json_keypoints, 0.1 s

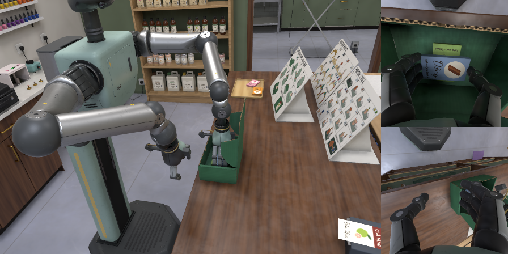R 404 -213 153, 0 43 -90, -1 90 43, 64, tips 0 -42 145, 23 40 146, 0 40 147, -23 40 146. L 520 3 35, -1 0 -100, 1 100 0, 89, tips 0 55 145, 23 -52 147, 0 -52 146, -23 -52 146. Base. Camera 692 -980 819, -25 81 -53, 97 24 -8
{"right": {"points": [403.5, -264.8, 260.7, 404.3, -250.7, 134.3, 403.6, -175.1, 170.7], "thumb": [0.0, -41.9, 144.8], "index": [23.0, 40.2, 146.3], "middle": [0.0, 39.6, 146.8], "ring": [-23.0, 39.5, 146.5]}, "left": {"points": [521.3, 3.0, 155.5, 520.7, 57.6, 35.4, 519.9, -51.7, 35.5], "thumb": [0.0, 55.0, 145.0], "index": [23.0, -52.3, 146.5], "middle": [0.0, -52.1, 146.4], "ring": [-23.0, -51.9, 146.3]}, "base": [0.0, 0.0, 0.000]}

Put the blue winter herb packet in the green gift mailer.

{"right": {"points": [402.2, -266.5, 260.7, 403.1, -252.6, 134.2, 402.4, -176.3, 171.0], "thumb": [0.0, -42.6, 144.8], "index": [23.0, 39.9, 146.3], "middle": [0.0, 39.8, 146.8], "ring": [-23.0, 39.7, 146.5]}, "left": {"points": [519.8, 1.7, 153.8, 519.5, 48.9, 33.8, 518.8, -45.7, 33.9], "thumb": [0.0, 40.9, 145.2], "index": [23.0, -44.8, 146.8], "middle": [0.0, -43.7, 146.7], "ring": [-23.0, -43.5, 146.6]}, "base": [0.0, -0.1, 0.000]}
